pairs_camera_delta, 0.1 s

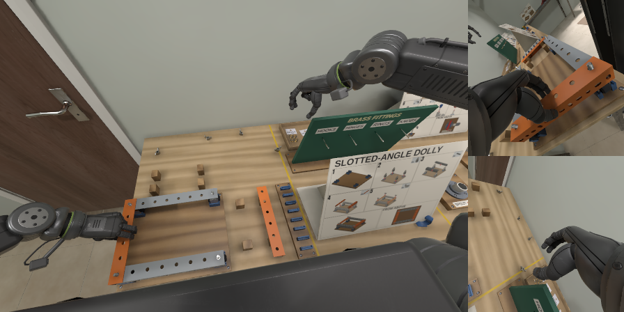R 193 -131 504, 0 58 82, -63 -63 45, 40, tips 12 13 104, 20 66 106, 5 66 105, -8 34 55, -18 32 50. L -321 234 514, 7 57 82, -98 17 -3, 31, tips 13 -17 105, 20 -60 105, 5 -60 105, -9 -36 47, -18 -35 43. Base. Head -9 54. Camera 644, 0 -58 -81

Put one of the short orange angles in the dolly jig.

R: position x=+0 y=+0 z=+0 grip=+1 thumb thumb_x=+0 thumb_y=+0 thumb_z=+0 index index_x=+0 index_y=+0 index_z=+0 ring ring_x=+0 ring_y=+0 ring_z=+0 little little_x=+1 little_y=+0 little_z=+0 | L: position x=+0 y=+0 z=-1 rotation rx=+0.0 ry=-0.1 rz=+0.0 grip=+4 thumb thumb_x=+0 thumb_y=+3 thumb_z=+0 index index_x=+0 index_y=-3 index_z=+0 middle middle_x=+0 middle_y=-3 middle_z=+0 ring ring_x=+0 ring_y=+1 ring_z=+0 little little_x=+0 little_y=+0 little_z=+0 | base forward=+0 left=+0 turn_left=+0.0
